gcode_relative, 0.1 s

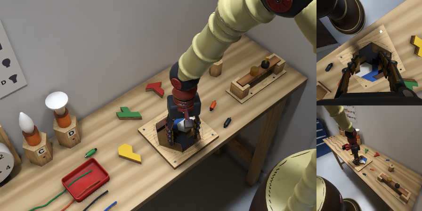R 412 253 35, 0 0 -100, 17 99 0, 66. Camera -242 534 1060, 60 -19 -78, -32 -95 -2

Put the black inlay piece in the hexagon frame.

G91 G1 X-0.5 Y-0.4 Z-0.4 A0.0 B0.0 C-0.3 S79.9
